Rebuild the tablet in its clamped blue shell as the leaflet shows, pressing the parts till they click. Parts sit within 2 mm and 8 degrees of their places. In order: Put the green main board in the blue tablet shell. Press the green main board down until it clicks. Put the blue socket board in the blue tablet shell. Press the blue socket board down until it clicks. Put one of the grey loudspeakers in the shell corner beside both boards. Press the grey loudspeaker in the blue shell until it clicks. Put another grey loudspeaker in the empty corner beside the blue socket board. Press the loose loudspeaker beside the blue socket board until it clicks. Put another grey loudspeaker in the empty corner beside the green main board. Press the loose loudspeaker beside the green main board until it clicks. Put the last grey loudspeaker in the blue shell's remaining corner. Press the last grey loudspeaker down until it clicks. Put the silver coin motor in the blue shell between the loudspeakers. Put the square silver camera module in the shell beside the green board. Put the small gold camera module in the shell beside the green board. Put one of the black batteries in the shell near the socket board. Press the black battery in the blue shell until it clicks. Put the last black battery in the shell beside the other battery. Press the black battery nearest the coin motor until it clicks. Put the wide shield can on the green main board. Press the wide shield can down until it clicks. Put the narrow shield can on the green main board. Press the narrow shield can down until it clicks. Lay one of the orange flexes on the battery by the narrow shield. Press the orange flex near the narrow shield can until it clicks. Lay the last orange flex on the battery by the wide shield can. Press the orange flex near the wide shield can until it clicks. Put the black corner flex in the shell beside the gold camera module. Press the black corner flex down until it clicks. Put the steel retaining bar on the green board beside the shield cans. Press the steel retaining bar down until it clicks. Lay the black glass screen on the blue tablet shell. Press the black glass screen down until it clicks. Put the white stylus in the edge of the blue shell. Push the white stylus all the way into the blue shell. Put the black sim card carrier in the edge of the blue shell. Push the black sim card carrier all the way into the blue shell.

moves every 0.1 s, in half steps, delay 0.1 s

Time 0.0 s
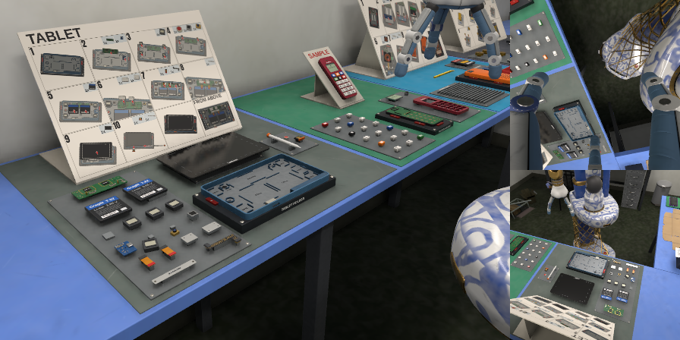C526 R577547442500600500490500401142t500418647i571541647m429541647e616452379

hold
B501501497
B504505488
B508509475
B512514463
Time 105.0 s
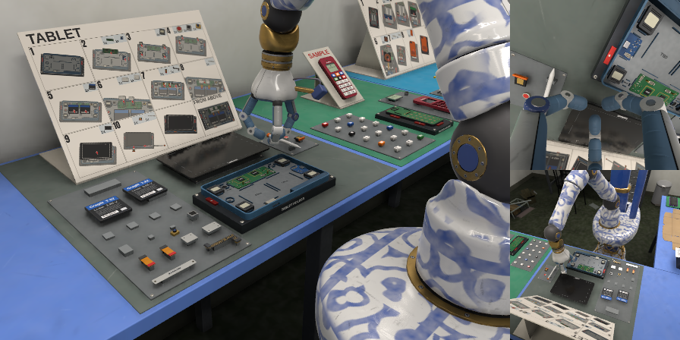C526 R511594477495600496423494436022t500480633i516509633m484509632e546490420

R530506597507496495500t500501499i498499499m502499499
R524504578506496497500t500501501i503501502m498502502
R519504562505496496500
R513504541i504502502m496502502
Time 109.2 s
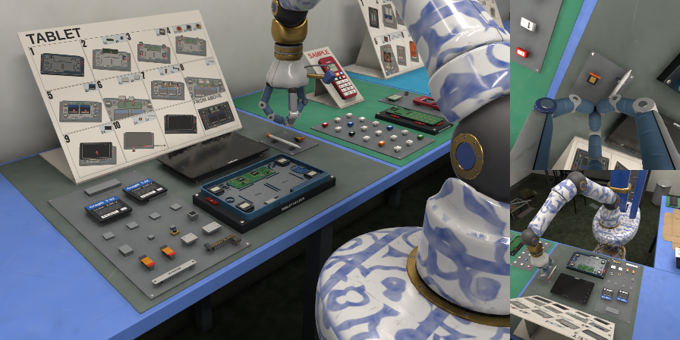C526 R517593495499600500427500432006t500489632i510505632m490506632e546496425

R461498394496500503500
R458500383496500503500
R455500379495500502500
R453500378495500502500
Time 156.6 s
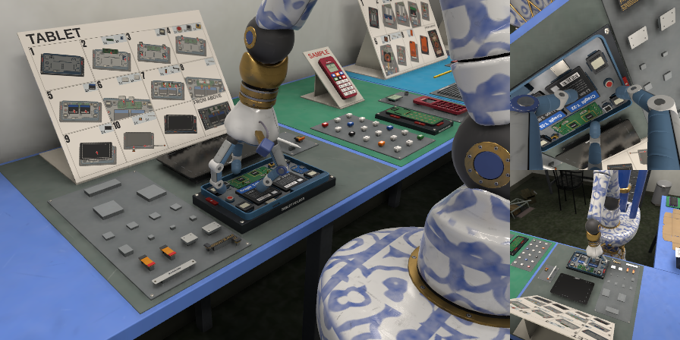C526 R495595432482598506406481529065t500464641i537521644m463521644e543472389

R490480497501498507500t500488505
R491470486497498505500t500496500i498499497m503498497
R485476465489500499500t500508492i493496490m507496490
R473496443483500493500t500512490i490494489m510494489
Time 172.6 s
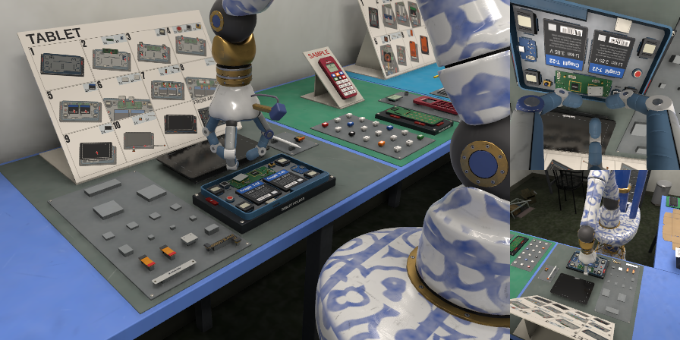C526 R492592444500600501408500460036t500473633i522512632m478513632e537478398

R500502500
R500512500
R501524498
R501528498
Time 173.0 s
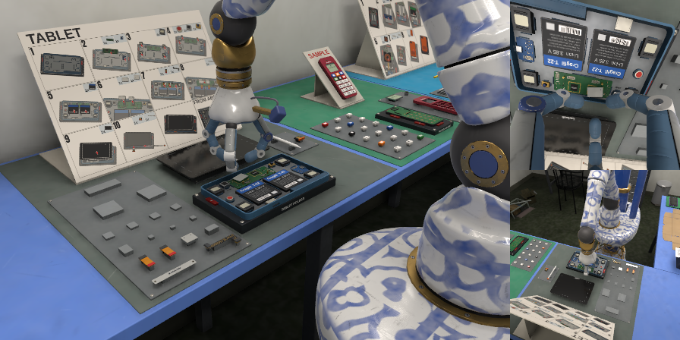C526 R492594444500600501408501460035t500474633i522512632m478513632e536479399

R500526500
R500524500
R500520500
R500510500
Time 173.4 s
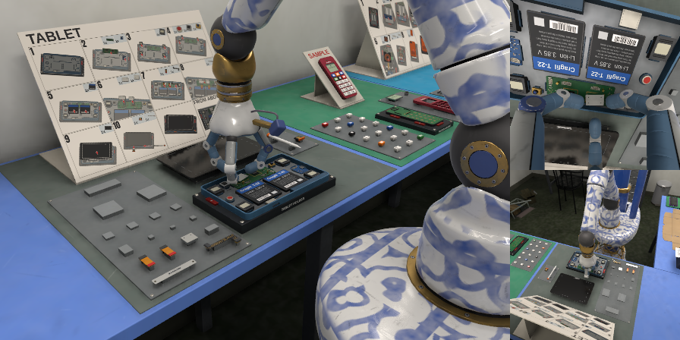C526 R492599444500600501408501460035t500474633i522512632m478513632e535481401

hold
hold
Rt500504500i496498500m504497500
hold
Rt500504500i496498500
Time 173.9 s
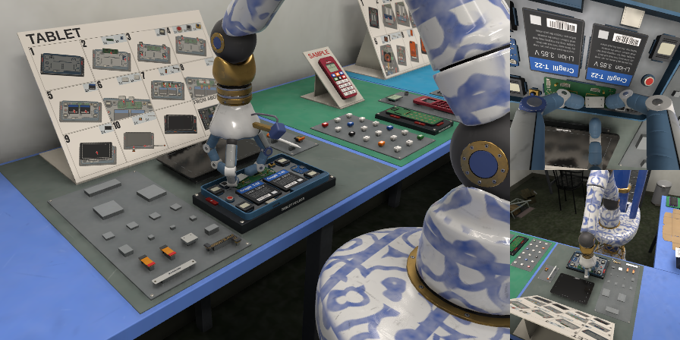C526 R492600444500600501408501460030t500477633i520511632m480511632e534481401

Rt500504500i496498500m504498500
Rt500500499i498499499m501499499
Rt500501498i498498498m501499499
hold
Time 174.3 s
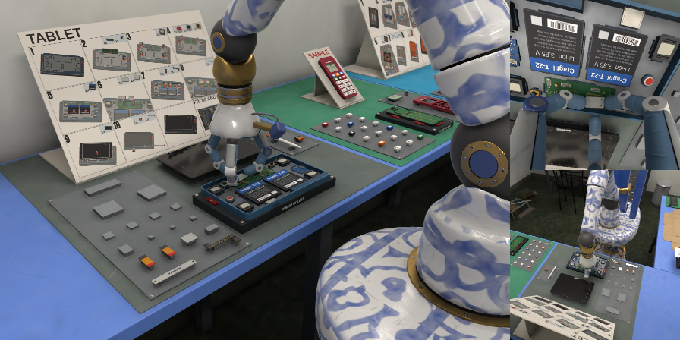C526 R492600444500600501408501460027t500477633i519511633m483510632e534481401

Rt500503499i497497499m502499500
Ri497497499m502499500
hold
hold
hold
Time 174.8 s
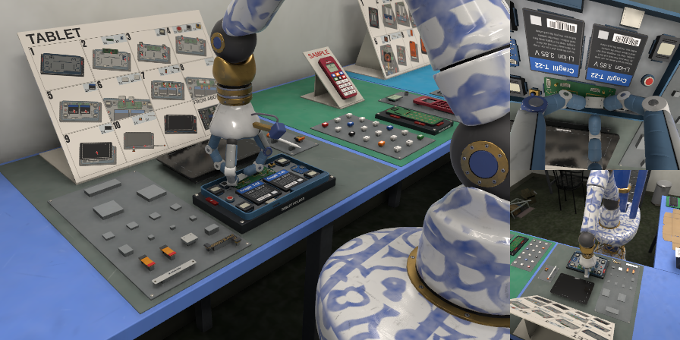C526 R492600444500600501408501460025t500477633i519511633m485509631e534481401

R500494500
R500486500500502500500
R500484500498508499500
R502488501498516499500
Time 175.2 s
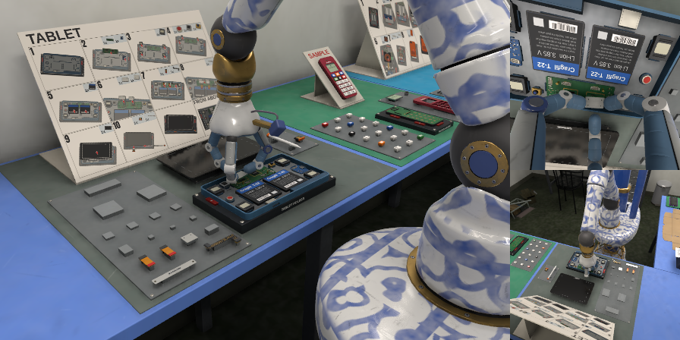C526 R492598444500600501407501462025t500477633i518512633m485508631e535480400

R502492501498516499500
R502494501498512499500
R500496500
Ri498495498
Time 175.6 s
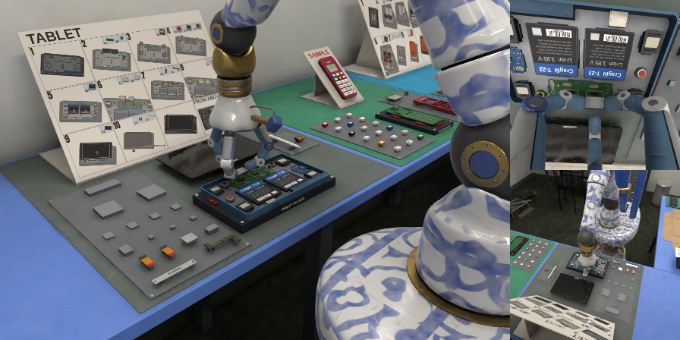C526 R493596444501600500404501470025t500477633i518512633m485508631e535480400

hold
hold
R502506501495504497500
R502514501491508495500
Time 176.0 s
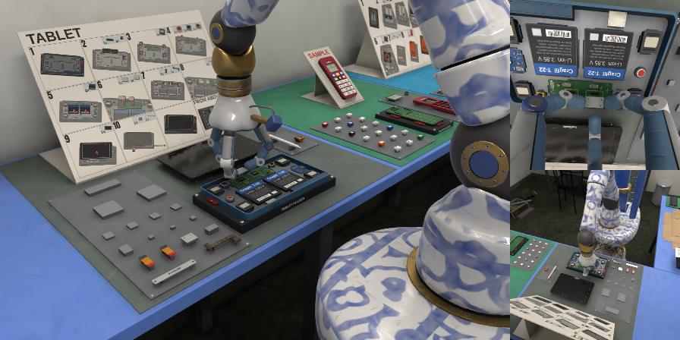C526 R493597444502600498404501471025t500477633i519511633m485508631e534481401

R501516503493506496500
R500514500496502498500t500502499i498497498
Rt500501500i499499500
Rt500499500i501500500
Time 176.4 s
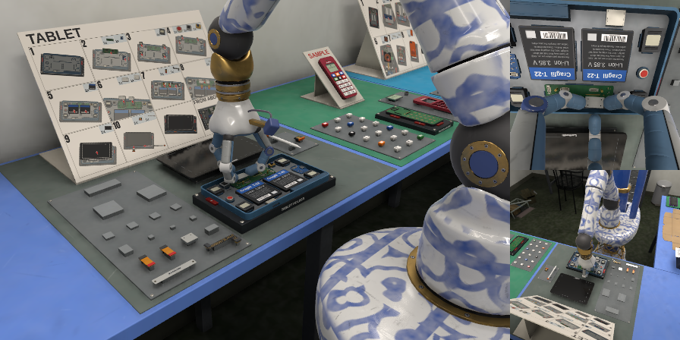C526 R493600444503600495404502474025t500477633i519511633m485508631e533483403

Rt500498500i502501500m499501500
Rt500497500m498501500
Rt500495500i505503500m493504501
Rm492505501
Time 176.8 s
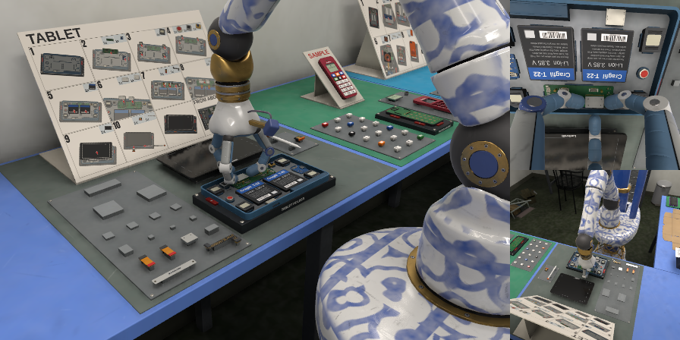C526 R493599444503600495404502474031t500474633i521512633m483510631e533483403

Rt500498499
hold
Rm498501500
hold
hold
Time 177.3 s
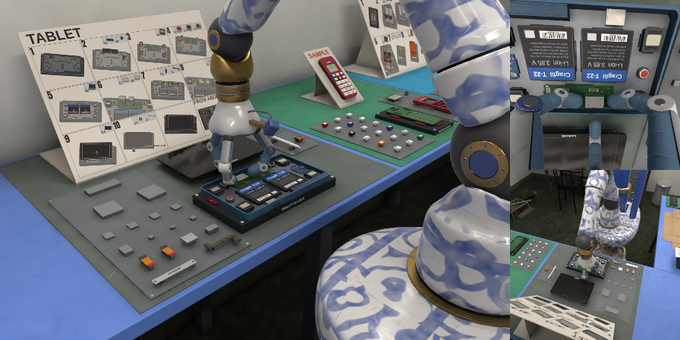C526 R493599444503600495404502474040t500472632i524514633m476514632e533483403

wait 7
R500492500
R500484500
R498474499499502502500
R495468497499502506500t500498500i502501499m498501500
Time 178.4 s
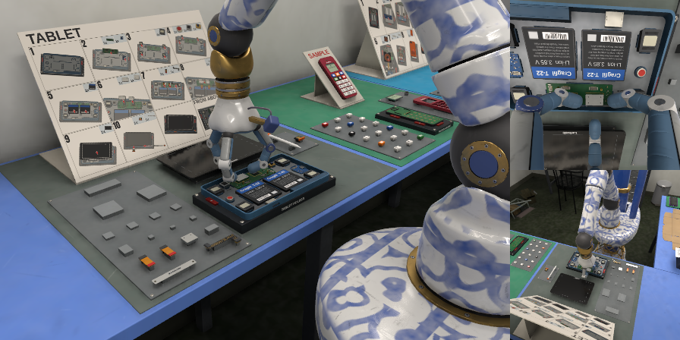C526 R493597444503600495403501474040t500472632i524514633m476514632e534482402

R486468493501500516500t500494503i507504504m493504505
R480474487499500524500t500490509i512507511m488507512
R478478486499500527500t500489511
R479482489500500525500
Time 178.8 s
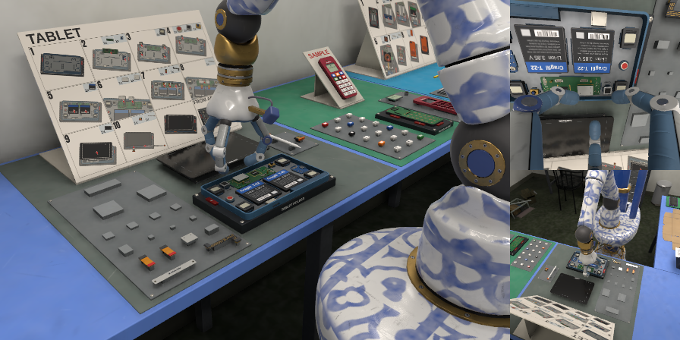C526 R488591442488599495404487474062t500463640i535520642m465520642e540478399

R483486489499500520500
R490492493498500512500t500498502
R495496497t500500499
Rt500499499
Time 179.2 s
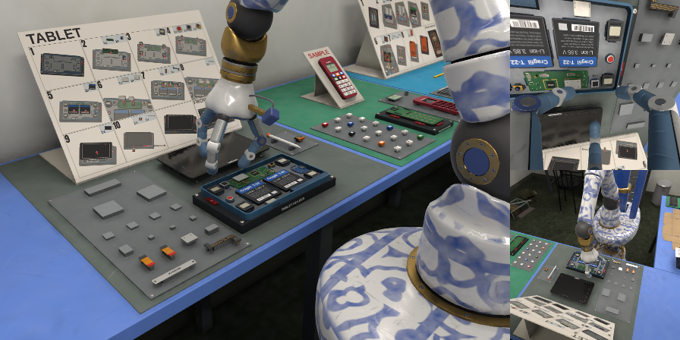C526 R485589440479598494406478475068t500459645i537521644m463521644e543476398

R500500500499500502500t500499500
hold
hold
R500508500
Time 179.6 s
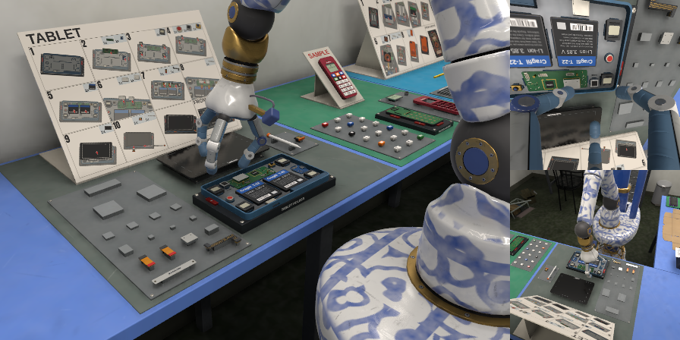C526 R485589440478597494406477475068t500458644i537521644m463521644e543476399

R500518500
R500522500
R499522497
R501520498
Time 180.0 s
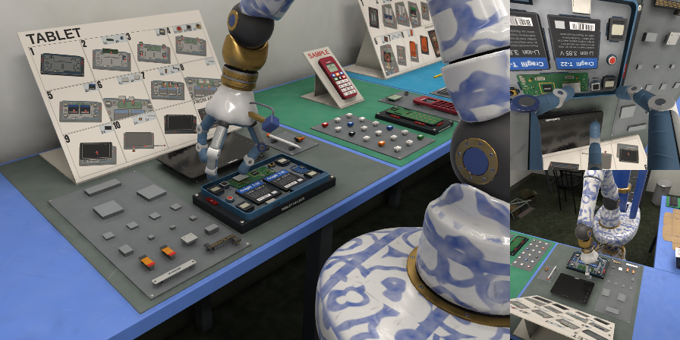C526 R485593440478597494406477475068t500458645i536521644m463521644e542478401

R500518500
R497520501
R496522500
hold
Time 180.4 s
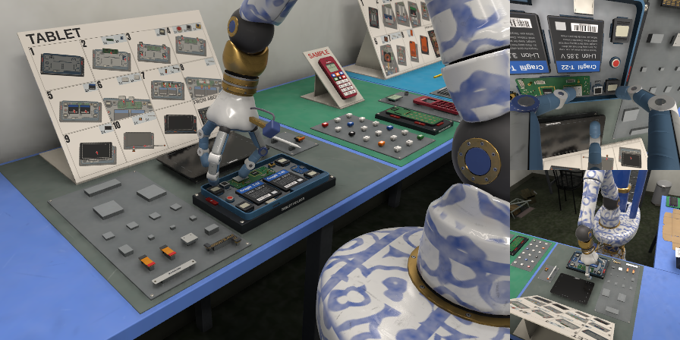C526 R486595440480598495406479475066t500461642i537521644m463521644e541478401

R494520499t500495502
Rt500494503
R494518499
R494516499t500493504
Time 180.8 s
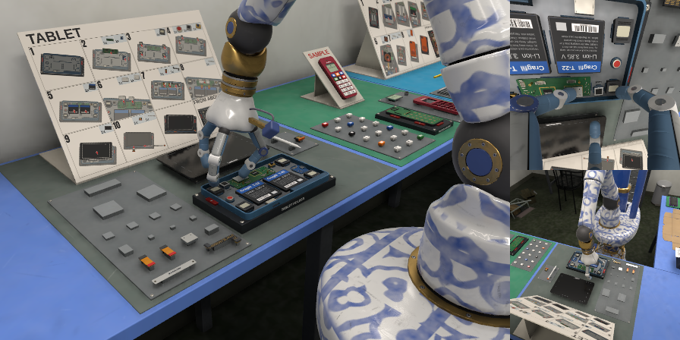C526 R486595440481598495405480475066t500461642i537521644m463521644e541478401

R494506499e501500503
R495492497t500492504
R495478493498498504500t500492503
R498470483501494503500t500500499i497498497m503499497
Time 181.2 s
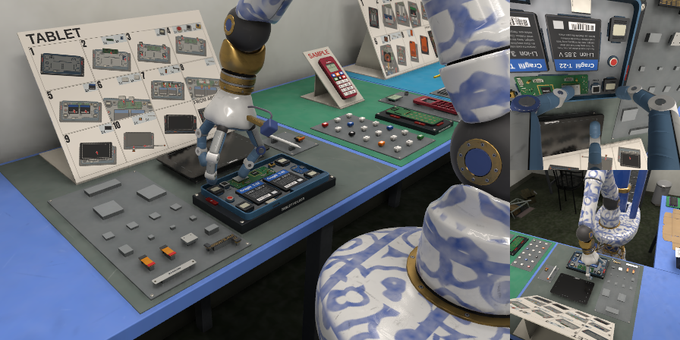C526 R485593439480598494406479474071t500454646i536521644m463521644e541477399

R489478460504486497500t500509492i492496490m507496490
R483498434506478492500t500512489i490494489m510494489
R474512407508470489500t500513489i490494492m510494491
R472516390510464485500t500510493i491495496m509495496
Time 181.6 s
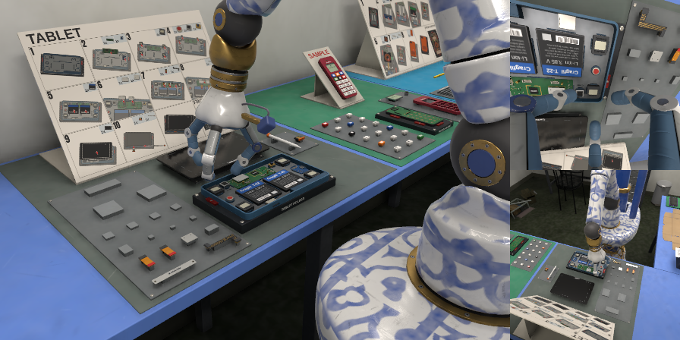C526 R482591427485599496410485460048t500466636i527515634m473516634e540475392

R472516390508462484500i498499499m502499499
R474516398506466485500i496498500m504498500
R479514415505472487500t500503500i498499500
R483510433503478490500t500497502i497498498m503498498
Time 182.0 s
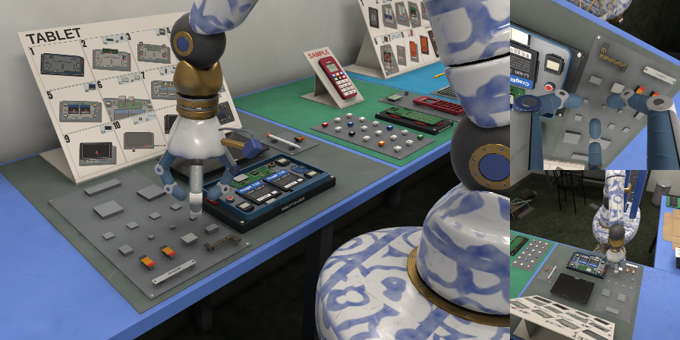C526 R477594406496600499421497438036t500473632i522513633m478513633e533475385

R488506453501484494500t500507496i487492492m514492492
R493504471500490496500t500504498i496498498m504498498
Rt500511495i490494495m510494495
R499500497t500500502i506504504m493504504
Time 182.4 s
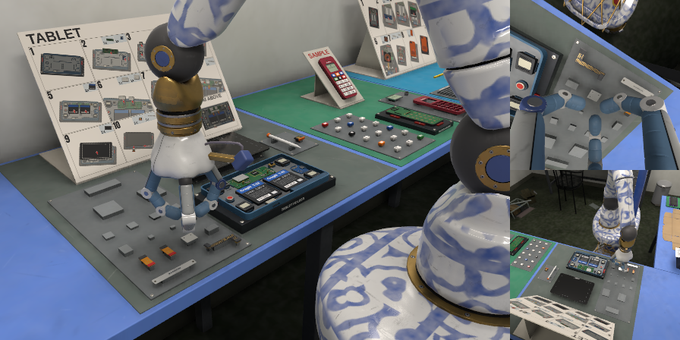C526 R475595399500600500427500432020t500478630i514508629m486508629e531475383

R500500500500500500500t500498502
R500500500
R502502501i504502502
R502512501
